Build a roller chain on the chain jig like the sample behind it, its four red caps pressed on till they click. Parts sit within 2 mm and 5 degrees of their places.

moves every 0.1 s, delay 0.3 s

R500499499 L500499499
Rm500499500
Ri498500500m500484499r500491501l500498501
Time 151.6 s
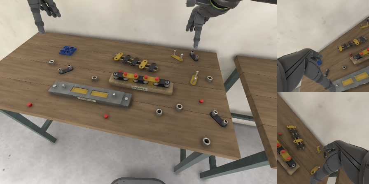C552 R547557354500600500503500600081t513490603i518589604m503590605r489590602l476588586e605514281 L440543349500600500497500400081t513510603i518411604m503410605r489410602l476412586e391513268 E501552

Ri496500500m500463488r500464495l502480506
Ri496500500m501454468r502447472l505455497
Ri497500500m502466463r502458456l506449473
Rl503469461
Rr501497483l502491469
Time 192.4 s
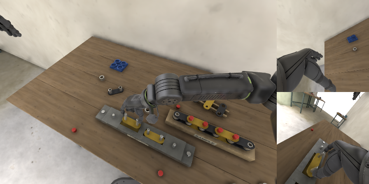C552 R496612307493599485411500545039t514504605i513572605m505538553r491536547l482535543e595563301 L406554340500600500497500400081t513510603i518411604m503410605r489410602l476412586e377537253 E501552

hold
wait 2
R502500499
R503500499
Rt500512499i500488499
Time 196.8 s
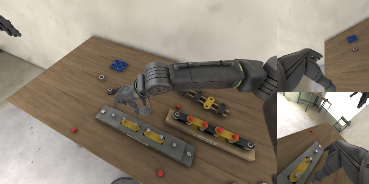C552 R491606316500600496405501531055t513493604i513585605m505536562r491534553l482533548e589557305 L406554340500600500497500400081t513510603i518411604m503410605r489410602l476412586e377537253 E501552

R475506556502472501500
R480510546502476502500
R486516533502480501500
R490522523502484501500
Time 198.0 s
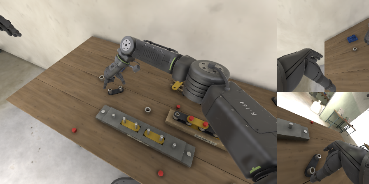C552 R475618353500600499405499468055t513493604i513585605m505536562r491534555l482533550e547565310 L406554340500600500497500400081t513510603i518411604m503410605r489410602l476412586e377537252 E501552

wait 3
R501507498
R502515498501500500500
R502518497
R501516498
R501510498
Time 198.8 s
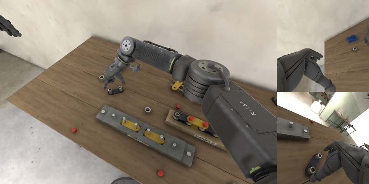C552 R475619353500600499405500468055t513493604i513585605m505536562r491534555l482533550e547566310 L406554340500600500497500400081t513510603i518411604m503410605r489410602l476412586e377537252 E501552

hold
hold
hold
Rt500504500i500497500
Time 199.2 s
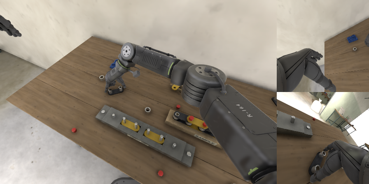C552 R475624353500600500405500468055t513493604i513585605m505536562r491534555l482533550e547568309 L406554340500600500497500400081t513510603i518411604m503410605r489410602l476412586e377537252 E501552

Rt500506500i500495500
Rt500506500i500495500
Rt500506500i500495500
Rt500506500i500495500
Rt500506500i500495500
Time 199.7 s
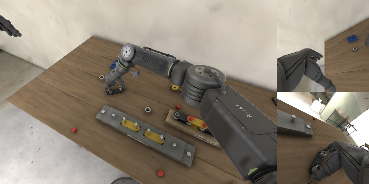C552 R475624352500600500405500468050t513497604i513582605m505536562r491534555l482533550e547568309 L406554340500600500497500400081t513510603i518411604m503410605r489410602l476412586e377537252 E501552

Rt500504501i500497501
Rt500509501i500492501m500500498r500500498l501500499
R501498498t500512501i500488501m500500497l501500498
R501492497t500512500r500500498
R502483495500502500500m500500497r500500498l501500498
R504470488500508500500r500500498l501500498
R506460481500515500500m500500497r500500498e540475507
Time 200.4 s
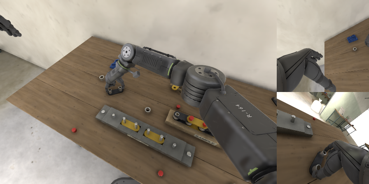C552 R475624352500600500405500468042t513503605i512577606m505536560r491534554l482533548e547568309 L406554340500600500497500400081t513510603i518411604m503410605r489410602l476412586e377537252 E501552

R507458474500520500500r500500498l500500498
R507461470500523500500
R508469465499523501500m500500498r500500498l500500498
R508477461499523501500
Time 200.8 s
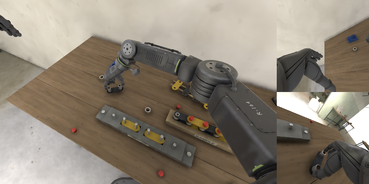C552 R476614348500600501402501479041t512503605i512577606m505536557r492534551l483533546e559561311 L406554340500600500497500400081t513510603i518411604m503410605r489410602l476412586e377537252 E501552

R510486455499525501500m500500498r500501498l500501498
R511493449499527500500
R513499443499528500500
R512503442499527501500m500501499r500501499l500501499
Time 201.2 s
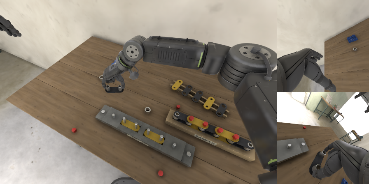C552 R478604337500600501400500507041t512503605i512577606m505536554r492534549l482533544e572550310 L406554340500600500497500400081t513510603i518411604m503410605r489410602l476412586e377537252 E501552

R510505452499521501500
R507506465499513501500
R504506480
R503507490
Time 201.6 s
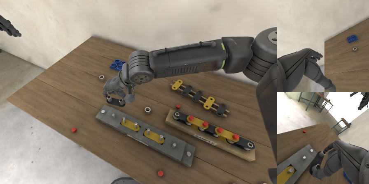C552 R482604321501600501406501534042t512503605i512577606m505537553r492535548l482535543e577544309 L406554340500600500497500400081t513510603i518411604m503410605r489410602l476412586e377537253 E501552

hold
hold
hold
hold
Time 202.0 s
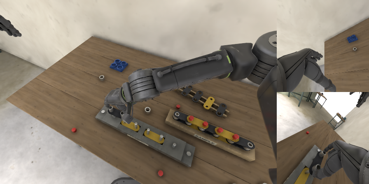C552 R484607312500600500411500545042t512503605i512577606m505537553r492535547l482535542e578546309 L406554340500600500497500400081t513510603i518411604m503410605r489410602l476412586e377537253 E501552

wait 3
R502500499500501501500
R502502500499502501500
R502505500
R502508499
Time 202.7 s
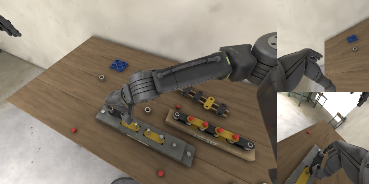C552 R484607312500600500411500545042t512503605i512577606m505537553r492535547l482535542e578546309 L406554340500600500497500400081t513510603i518411604m503410605r489410602l476412586e377537253 E501552

R502512499e499507501
R501515499e499509502
R501517499e498510501
R501519499e498513500 Le501503503
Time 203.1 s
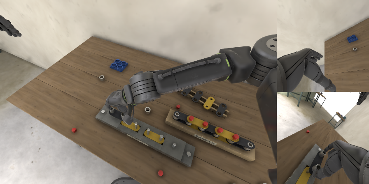C552 R484609312499600499411500546042t512503605i512577606m505537553r492535547l482535542e579548309 L406554340500600500497500400081t513510603i518411604m503410605r489410602l476412586e377537253 E501552

R501516499e500513500
R501514499e500511500
Re499507500
R500504499
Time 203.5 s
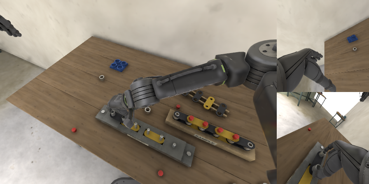C552 R484614312499600499411500546042t512503605i512577606m505537553r492535547l482535542e578551309 L406554340500600500497500400081t513510603i518411604m503410605r489410602l476412586e377537253 E501552

hold
hold
R501500499
E498500
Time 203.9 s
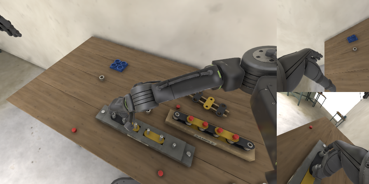C552 R484619312499600499411500546042t512503605i512577606m505537553r492535547l482535542e578554309 L406555340500600500497500400081t513510603i518411604m503410605r489410602l476412586e377537253 E501552

E481500
E452499
E419498
E396497
E392497
E408498
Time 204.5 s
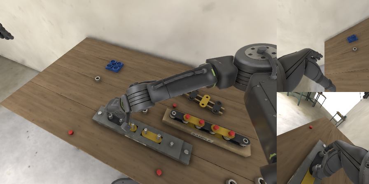C552 R479619311499600499408500540042t512503605i512577606m505537553r492535547l482535542e572554314 L399555334500600500504500400081t513510603i518411604m503410605r489410602l476412586e376538244 E498552

E441499
R501500499500500501500
hold
hold
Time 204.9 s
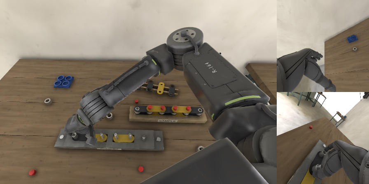C551 R446619291500600499400500495042t512503605i512577606m505537553r492535547l482535542e528555336 L364555276500600500549500413081t513510603i518411604m503410605r489410602l476412586e384538185 E471551

hold
hold
hold
R501501500t500508500i501492500
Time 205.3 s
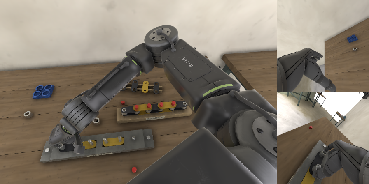C551 R442619287499600499401499488042t512503605i512577606m505537553r492535547l482535542e522555338 L362555266500600500554500416081t513510603i518411604m503410605r489410602l476412586e387538178 E467551

Rt500503500i500497500
Rt500499500i500501500
R501499500t500499500i500501500
Rt500498500i500502500
R501496500t500498500i500502500
R502490499t500494500i500506500m500500501r500500501l500499501
R502483501m500499505r500500503l501498502
R506477508t501496500m500499506r500499503l500499503
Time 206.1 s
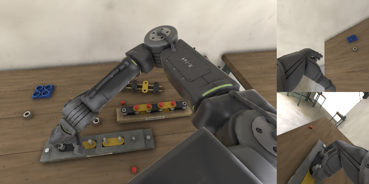C551 R442619287499600499401499488046t512500604i512579605m505537553r492535547l482535542e522555338 L362555266500600500554500416081t513510603i518411604m503410605r489410602l476412586e387538178 E467551

R510475518m500499506r500499506l500499503
R518477532500502500500m500500505l500499505e533476508
R525480544500504500500e542477507
R533485553500508500500
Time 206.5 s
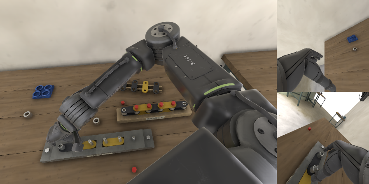C551 R443613289499600499401499488054t512494604i512585605m505536558r492535550l482533545e525550339 L362555266500600500554500416081t513510603i518411604m503410605r489410602l476412586e387538178 E467551

R539488557500510500500r500500501
R545492560500513499500
R549495560500514499500l500500501
R552497561501515499500e565498490
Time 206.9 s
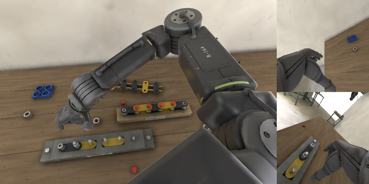C551 R451607304499600499400499494054t513494604i512585605m505536562r492534555l482532549e542544341 L362555266500600500554500416081t513510603i518411604m503410605r489410602l476412586e387538177 E467551

R553499560501515500500e563499486
R555500560501516500500
R555500559500516499500
R556500559500516499500
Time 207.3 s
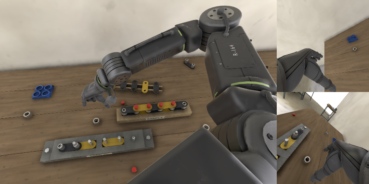C551 R468605325499600499401499511054t513494604i512585605m505536562r492534555l482532550e565543338 L362555266500600500554500416081t513510603i518411604m503410605r489410602l476412586e387538177 E467551

R557500558500515499500
R558500557501515499500
R559500555501515499500
R560500553501515499500
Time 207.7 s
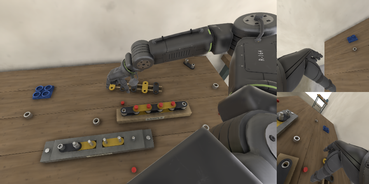C551 R486606345499600499404499529054t513494604i512585605m505536562r492534555l482532550e584546331 L362555266500600500554500416081t513510603i518411604m503410605r489410602l476412586e387538177 E467551

R562500552501516500500
R563500550501516499500
R565500549500516499500
R566500547500515499500
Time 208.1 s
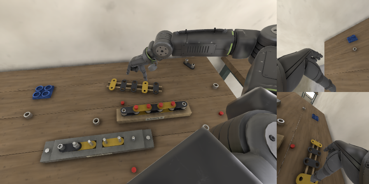C551 R506606364499600499411499545054t513494604i512585605m505536562r492534555l482532550e595549323 L362555266500600500554500416081t513510603i518411604m503410605r489410602l476412586e387538177 E467551

R566499546501515500500
R567499544501515499500
R567500543501515499500
R567502541501515499500
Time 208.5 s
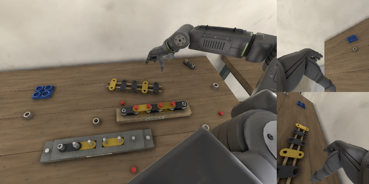C551 R528606381499600499421500561054t513494604i512585605m505536562r492534555l482532550e601551317 L362555266500600500554500416081t513510603i518411604m503410605r489410602l476412586e387538177 E467551

R565505538500515499500
R560508533500513499500
R554512527500511499500
R548516520501508499500
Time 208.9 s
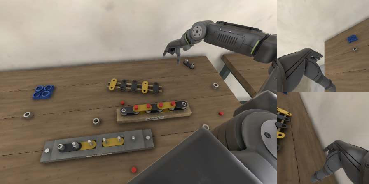C551 R551607396499600500433500574054t513494604i512585605m505536562r492534555l482532550e602551315 L362555266500600500554500416081t513510603i518411604m503410605r489410602l476412586e387538177 E467551

R543520513501506499500
R536521508
R529520506
R518516503
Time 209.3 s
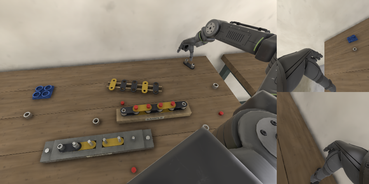C551 R568610405499600499442500581054t513494604i512585605m505536562r492534555l482532550e601552317 L362555266500600500554500416081t513510603i518411604m503410605r489410602l476412586e387538177 E467551

R509511501
hold
R500502499
R500500499
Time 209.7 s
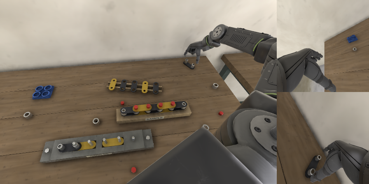C551 R579618407500600500444500583054t513494604i512585605m505536562r492534555l482532550e599554318 L362555266500600500554500416081t513510603i518411604m503410605r489410602l476412586e386538177 E467551

hold
hold
hold
hold
